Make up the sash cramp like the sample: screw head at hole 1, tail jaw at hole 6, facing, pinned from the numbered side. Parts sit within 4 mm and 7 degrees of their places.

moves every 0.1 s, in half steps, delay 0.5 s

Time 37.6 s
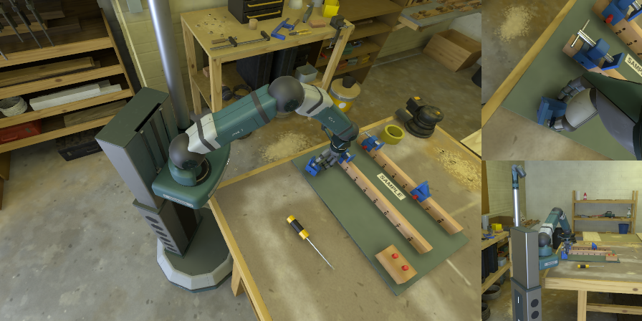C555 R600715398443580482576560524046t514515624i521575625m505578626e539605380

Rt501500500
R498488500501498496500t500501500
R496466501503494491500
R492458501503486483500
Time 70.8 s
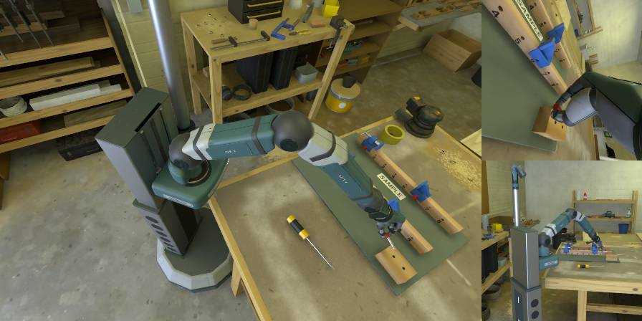C555 R643704318518587454595497532005t515532624i517557625m507545563e539605347

R491518518461444519500
R491518518461444519500
R489520518463444519500
R489520518463442519500
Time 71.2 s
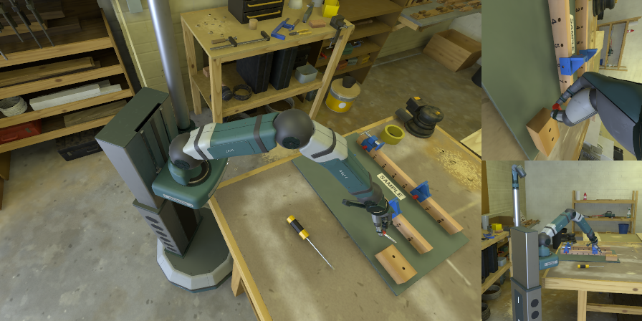C555 R643707322525575438577523559004t516532624i517557625m507545563e540606349

R489520518463440519500
R489522518464440516500
R489522518466442516500
R491522516472450515500
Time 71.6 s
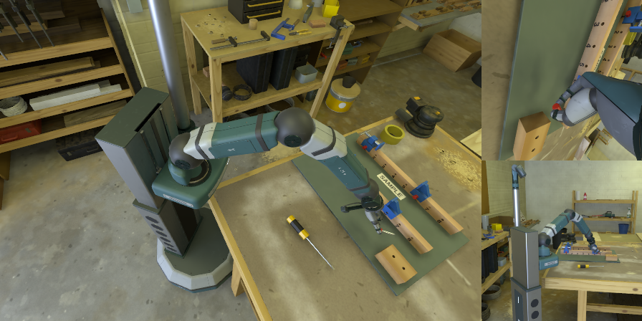C555 R641710326545558432539555574004t516532624i517557625m507545563e541607352

R492520514478460512500
R494514511485472507500
R497508507492484503500
R498502502
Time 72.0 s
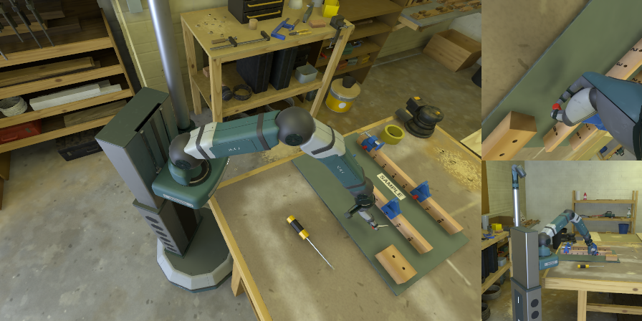C555 R640714330566548442500577564004t516532624i517557625m507545563e542608353

R500502500498498500500
R500500500
R500500500500500500500
hold
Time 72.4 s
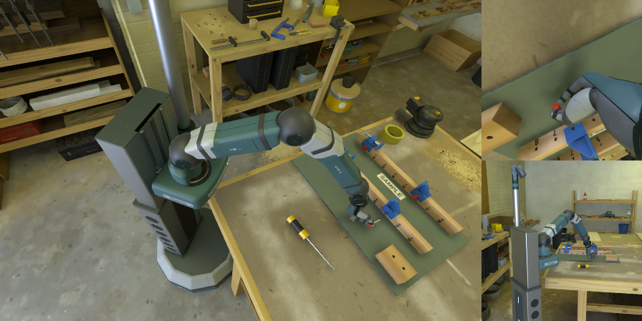C555 R639718334576546455479584550004t516532624i517557625m507545563e543609354

hold
hold
R516498509
R532498519502498500500
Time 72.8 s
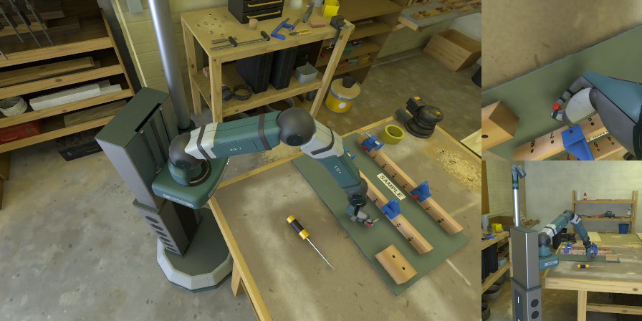C555 R639718334577546456478584549004t516532624i517557625m507545563e543609354

R541500524
R540500522
R533498517502500500500
R523500514
R514500510
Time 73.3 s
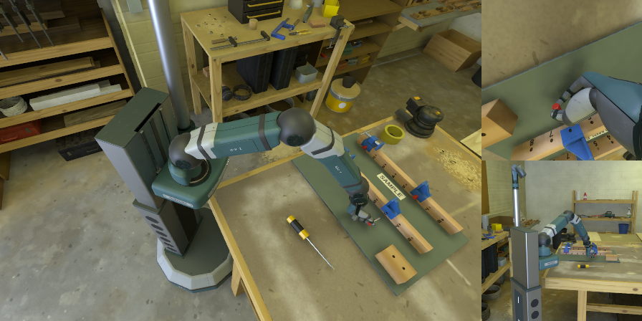C555 R641718335577546456478584549004t516532624i517557625m507545563e543610354

R509500507
R507498503500500500500
R504500501
hold
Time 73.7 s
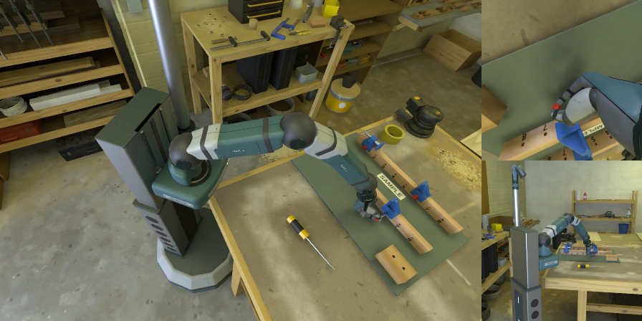C555 R649718339577547457477584550004t516532624i517557625m507545563e547616357

hold
R500498500
hold
hold
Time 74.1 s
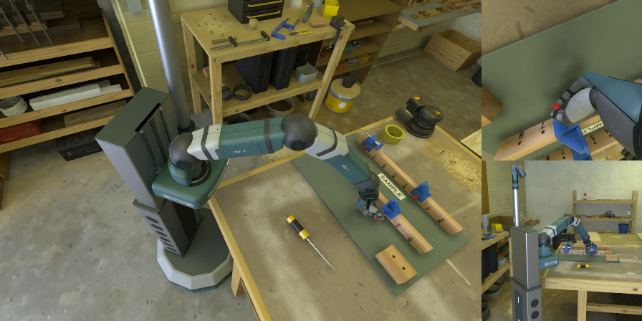C555 R651718340577547457477583550004t516532624i517557625m507545563e547617357

hold
R503500504
R505502507
R510502509500500502500
R514500510
R520498511
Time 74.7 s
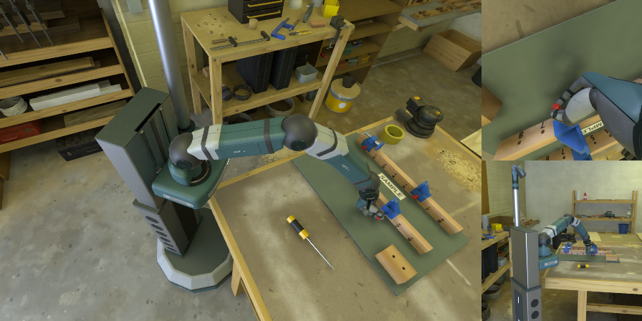C555 R651718340577547457477583550004t516532624i517557625m507545563e547617357

R522500512502500500500
R520500513
R520500511
R515500508
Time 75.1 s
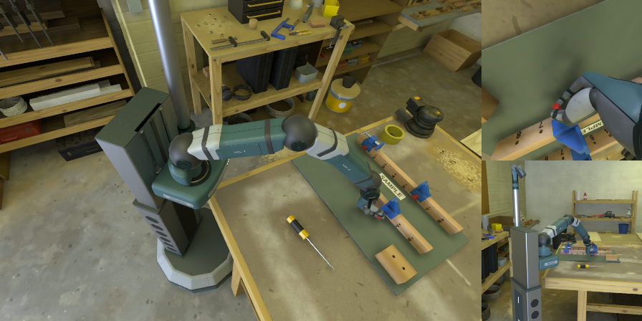C555 R653718342577548458476583551004t516532624i517557625m507545563e548619358

R511500506
R507498505
hold
R502500500
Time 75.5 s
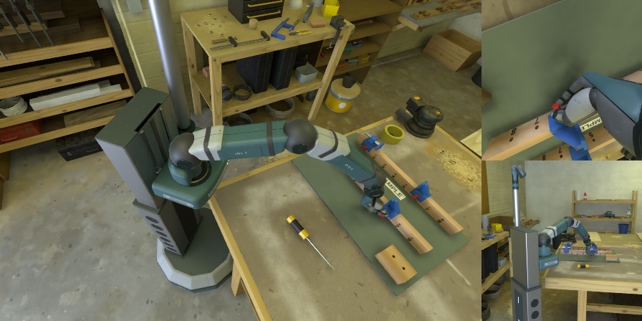C555 R657718344577548458476582551004t516532624i517557625m507545563e550624359

hold
R500500500
hold
hold
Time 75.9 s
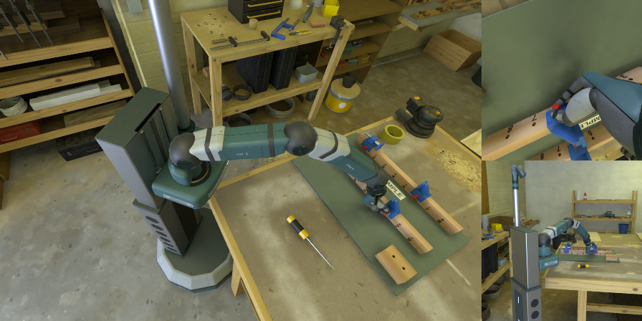C555 R659718345577548458476582551004t516532624i517557625m507545563e550626359

Rt501506499i500495499
Rt500501500i500499500
Rt500498500i500502500
Rt500496500i500504500
Rt500494500i500508500m500500502
Rt500496500i499507499m500499505
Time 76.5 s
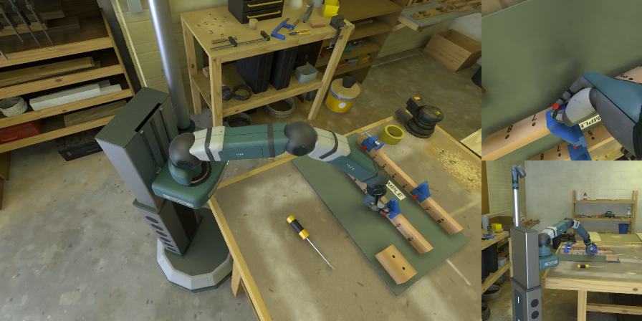C555 R659718345577548458476582551005t516532624i517557625m507545563e550626359

Rt499500500i499505500m500499503
Ri499502500m500499506
R493498497m500500505
R480494491500502500500m500500505
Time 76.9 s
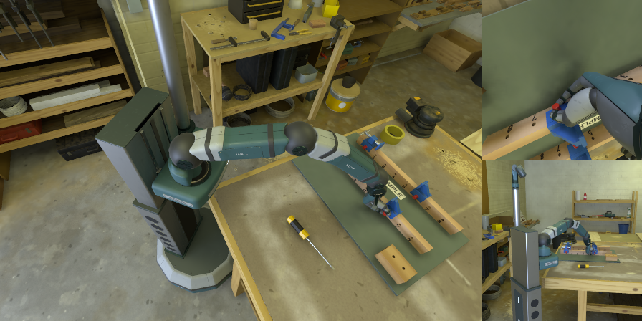C555 R659718345577548458476582551008t516529624i516560626m507545563e550626359

R469486485
R466472481500504500500m499500502
R462456480t500487500i500512500
R460436478500504502500t500477500i500522500m500500501
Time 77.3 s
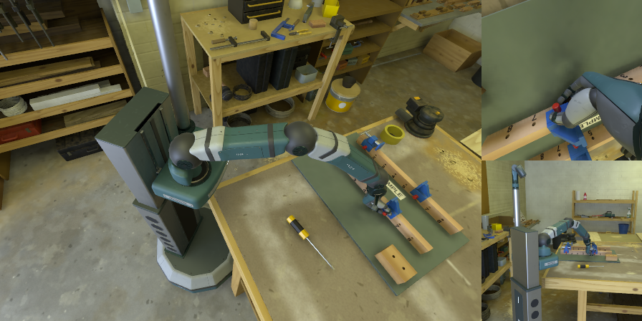C555 R659718345577548458476582551014t515527624i515567625m507543569e550625359

R455414475500504502500m500500501
R455400475500506500500
R460402478
R468418481500504502500
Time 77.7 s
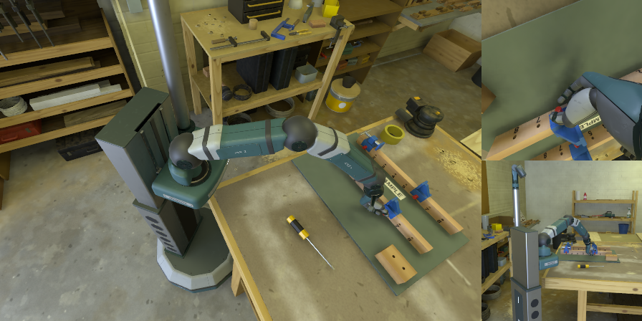C555 R653714342576548457477582552014t515527624i515568625m506543573e546615358

R479444485
R488468490
R495484495
R497492496
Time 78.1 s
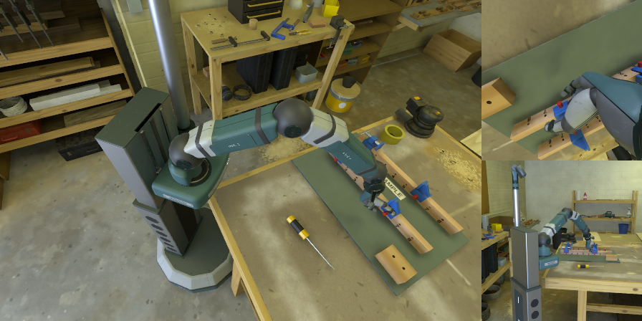C555 R643696337575548454479582553046t515505624i515588625m506543574e536598356

hold
hold
hold
hold
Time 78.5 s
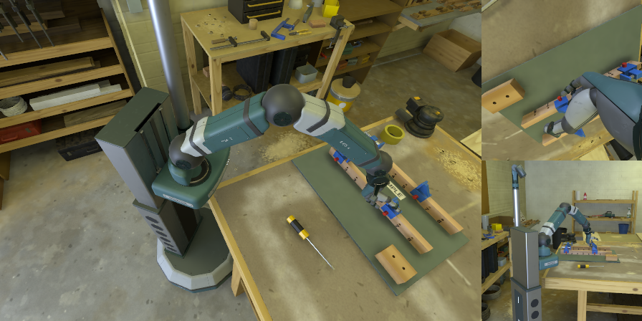C555 R639685335574549453479582553047t515504624i515589625m506543574e532593356

hold
hold
hold
hold
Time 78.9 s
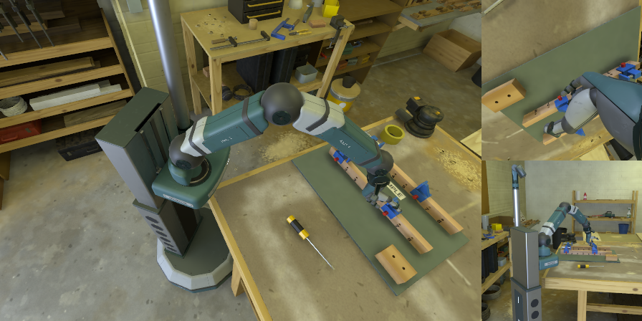C555 R639685335574549453479582553047t515504624i515589625m506543574e531593356

hold
hold
hold
hold
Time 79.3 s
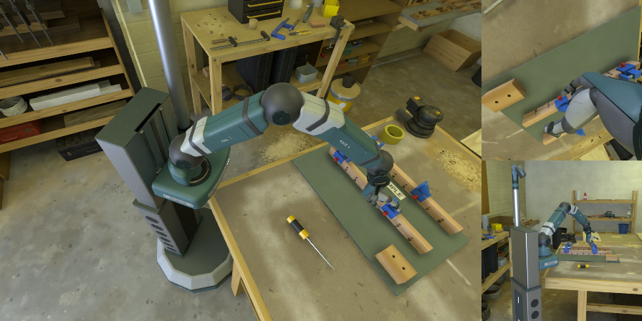C555 R639685335574549453479582553047t515504624i515589625m506543574e532593356

hold
hold
hold
hold
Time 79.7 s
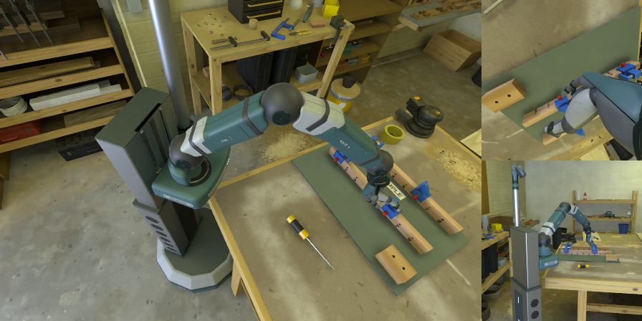C555 R639685335574549453479582553047t515504624i515589625m506543574e532593356

done
